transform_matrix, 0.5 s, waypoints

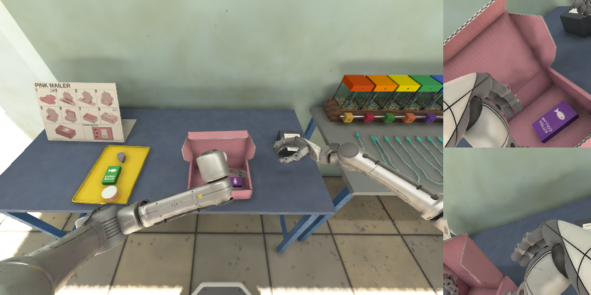R 609 -229 166, -10 90 -42, 100 9 -4, 48, tips 13 19 134, 25 83 135, 7 83 135, -11 84 131. L 543 0 120, 1 0 -100, -100 6 -1, 55, tips 13 -15 134, 25 -87 135, 6 -87 135, -11 -87 131. Base. Head 0 48. Camera 134 -3 729, 67 0 -74, 0 -100 0
right matrix: 0.002 0.995 -0.097 0.609 0.422 0.087 0.902 -0.229 0.907 -0.043 -0.420 0.166; gripper: 0.048; thumb: 0.013 0.019 0.134; index: 0.025 0.083 0.135; middle: 0.007 0.083 0.135; ring: -0.011 0.084 0.131
left matrix: -0.058 -0.998 0.009 0.543 -0.998 0.058 0.004 0.000 -0.005 -0.009 -1.000 0.120; gripper: 0.055; thumb: 0.013 -0.015 0.134; index: 0.025 -0.087 0.135; middle: 0.006 -0.087 0.135; ring: -0.011 -0.087 0.131
base: 0.000 0.000 0.000
head: 0.000 0.837

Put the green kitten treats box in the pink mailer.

right matrix: 0.002 0.995 -0.097 0.609 0.423 0.087 0.902 -0.229 0.906 -0.042 -0.421 0.166; gripper: 0.047; thumb: 0.014 0.019 0.134; middle: 0.007 0.084 0.136; ring: -0.011 0.083 0.131
left matrix: -0.457 -0.889 -0.004 0.503 -0.889 0.457 0.003 0.163 -0.001 0.005 -1.000 0.126; gripper: 0.071; thumb: 0.011 -0.008 0.134; index: 0.025 -0.094 0.135; middle: 0.006 -0.094 0.135; ring: -0.011 -0.095 0.131
head: 0.003 0.836
